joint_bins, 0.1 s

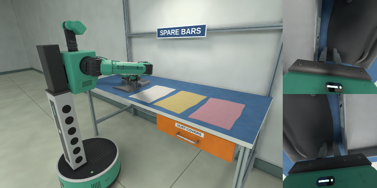R joints 80 24 -93 88 81 -82 -24, 619 -74 813, 0 1 -100, 100 -3 0, 20. L joints 80 23 -93 85 81 -82 -28, 625 68 813, 0 0 -100, -100 2 0, 20. Torso joints 580. Base. Camera -477 -1220 1332, 67 65 -36, 68 -73 -5

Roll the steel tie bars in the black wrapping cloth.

128 128 128 129 127 128 129 38 128 128 128 129 127 128 129 38 128 128 128 128
